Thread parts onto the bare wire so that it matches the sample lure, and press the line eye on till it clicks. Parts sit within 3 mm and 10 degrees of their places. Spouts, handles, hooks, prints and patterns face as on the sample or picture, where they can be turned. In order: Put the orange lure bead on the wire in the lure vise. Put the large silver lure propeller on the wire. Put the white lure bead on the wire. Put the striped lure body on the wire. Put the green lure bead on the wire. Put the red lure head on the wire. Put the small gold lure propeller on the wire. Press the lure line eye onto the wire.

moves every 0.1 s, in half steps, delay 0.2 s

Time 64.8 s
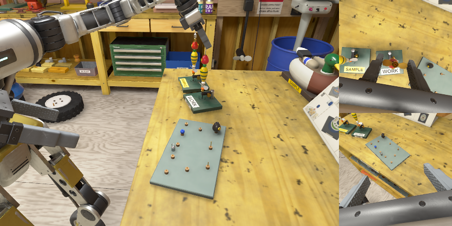C534 R460558325570558542560484422110e395579262 L536566451550587500500500400049e453545488

L500524500
L500528500
L500530500
L500520500
hold
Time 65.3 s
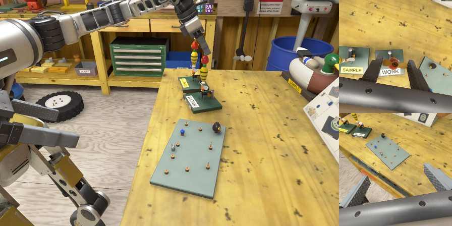C534 R460558325570558542560484422110e395579262 L536573451550587500500500400049e451546490

hold
L500500500500500500512
hold
hold
hold
L498498500
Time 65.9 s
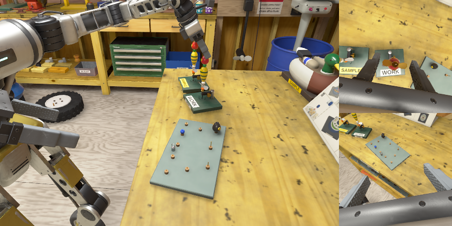C534 R460558325570558542560484422110e395579262 L536573451550586500500500400061e451546490

L486484500
L471470496
L449472481500498500500
L436484463500494500500
L447514439500492500500
L464540422500488502500
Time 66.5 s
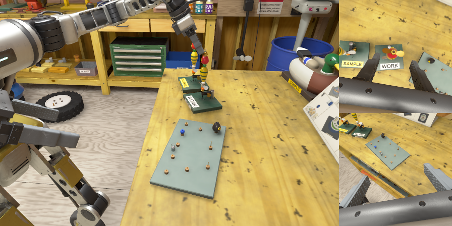C534 R460558325570558542560484422110e395579262 L526568446550586501502500400061e448546492

L473554411500488502500
L474552409500488500500
L473552411500488500500e554508456
L473552411500488500500e557506447
L475552411500488500500
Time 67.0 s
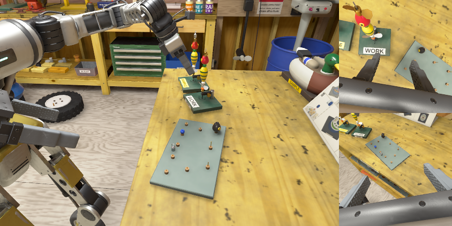C534 R460558325570558542560484422110e395579262 L518581424550586507513500401061e459548483

L475552413498488500500
L475552413498488500500
L473552411500488500500
L473552411500488502500
L473552413500488502500e539524405
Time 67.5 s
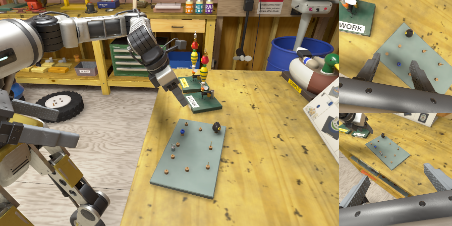C534 R460558325570558542560484422110e395579262 L511595400549586512524500403061e474553464

L476556419500488500500
L479558428500490498500
L485554456498494500500
L493544481
L499524496
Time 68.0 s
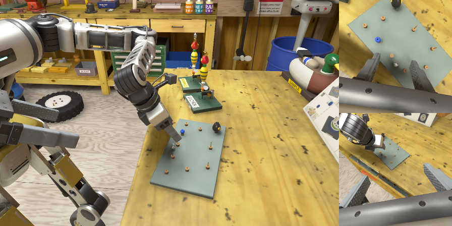C534 R460558325570558542560484422110e395579262 L505610380547587517534500406061e481561443

L500508498500500500500
hold
hold
L507514503500500500463
L513530504
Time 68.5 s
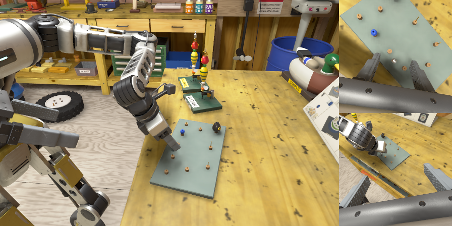C534 R460558325570558542560484422110e395579262 L504613379547587517534500406061e481563442

L511538504
L504534501
L500520500
hold
hold
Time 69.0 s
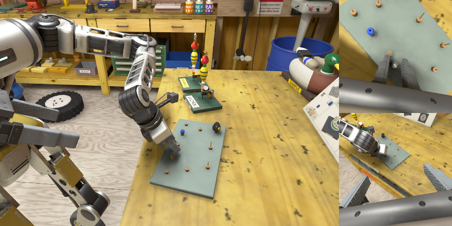C534 R460558325570558542560484422110e395579262 L506621380547587517534500406024e480566442

L500500500500500500476
hold
hold
hold
L500496500
L500476500
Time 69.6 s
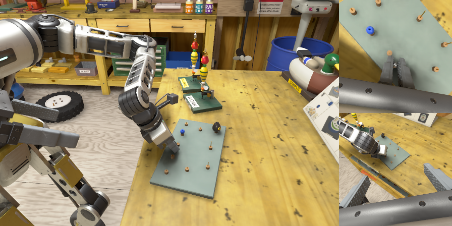C534 R460558325570558542560484422110e395579262 L506621380547587517534500406011e480566442

L503454504500502500500
L509432517500506500500
L515422536500510500500
L525426559500518500500
L533434576500524500500e472456595
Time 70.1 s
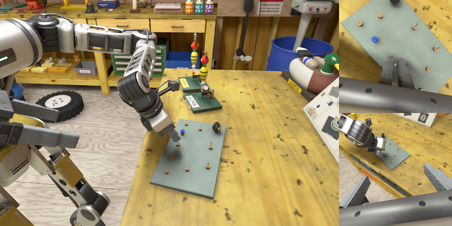C534 R460558325570558542560484422110e395579262 L508608384548587515530500405011e480560448

L537438584500526500500e460456601
L537440584500526500500
L536440582500526500500
L536440582500526500500
L537440584500526500500
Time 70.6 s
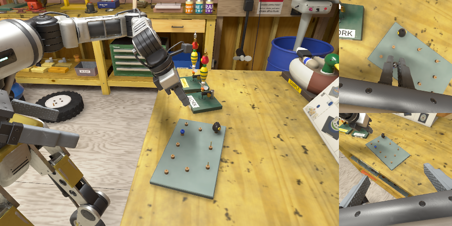C534 R460558325570558542560484422110e395579262 L517590405550587503506500400011e469550472

L537440584502528500500
L537440584502528500500
L537442584500526500500
L537440584500526498500
L534440582502528498500
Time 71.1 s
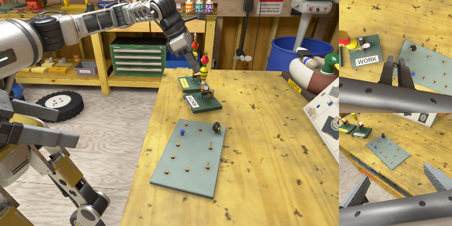C534 R460558325570558542560484422110e395579262 L527574428549587490482500402011e456546486

L534442582502526500500
L531452576502524500500
L522482555500518500500
L513512530500510500500
L506518513502504500500
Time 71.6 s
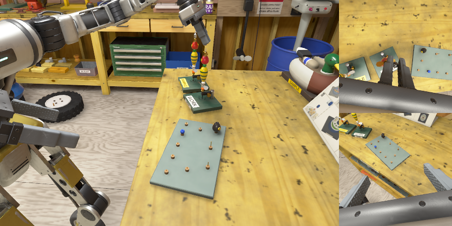C534 R460558325570558542560484422110e395579262 L535561448546586480460499408011e452545489

L503508504502502500500
hold
hold
L500508498
L500516498
L500518500
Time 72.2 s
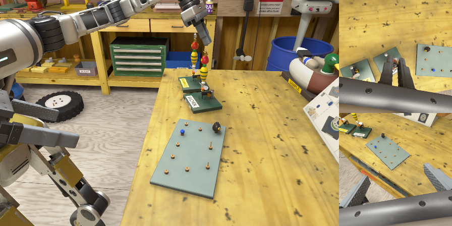C534 R460558325570558542560484422110e395579262 L536564450546587479458500409011e451545490

L500516500
L500514500
L500514500
L500516500
L500520500
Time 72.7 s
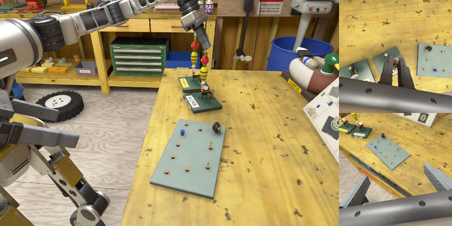C534 R460558325570558542560484422110e395579262 L536568450546586479458500409011e450546490

L500522500
hold
hold
L500514500
L500508500
L500504500
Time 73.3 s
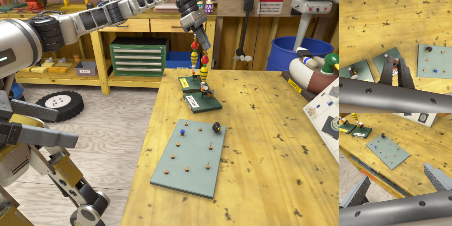C534 R460558325570558542560484422110e395580262 L536568450547586479458500409011e450546491

L500498498
hold
hold
hold
L500498500500500500540
L500498500500500500540
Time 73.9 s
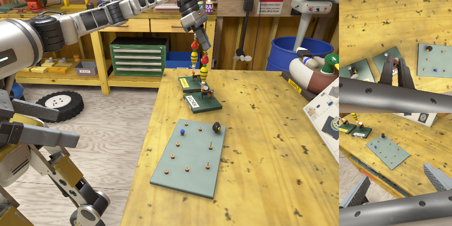C534 R460558325570558542560484422110e395579262 L536568450546587479458500409011e450546490

L500498500500500500540
L500500500500500500510
hold
hold
L492494503
L481482509
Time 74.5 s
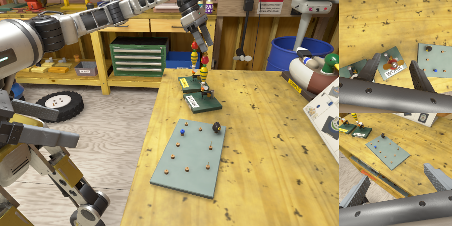C534 R460558325570558542560484422110e395579262 L536568450546586479458500409060e450546490

L462468518
L445456526
L434450532
L432450530
L441458527
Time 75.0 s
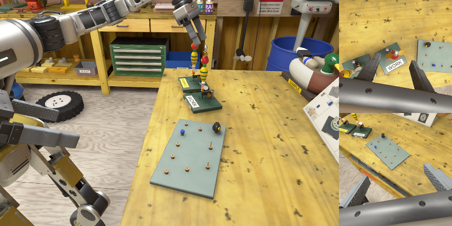C534 R460558325570558542560484422110e395579262 L527560454546586479458500409060e443545495

L457470521
L473484512
L489494506
L498500500
hold
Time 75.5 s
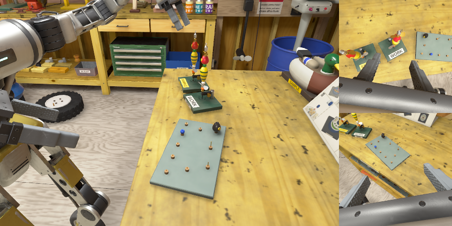C534 R460558325570558542560484422110e395579262 L515552460546586479458501409060e436545498

hold
hold
hold
hold
hold
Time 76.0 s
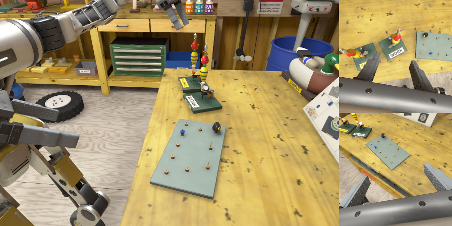C534 R460558325570558542560484422110e395579262 L515552460546586479458500409060e436545498

hold
hold
hold
hold
hold
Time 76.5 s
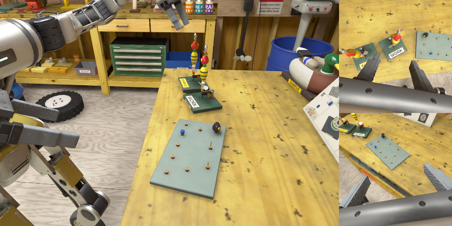C534 R460558325570558542560484422110e395579262 L515552460546586479458500409060e436545498

done
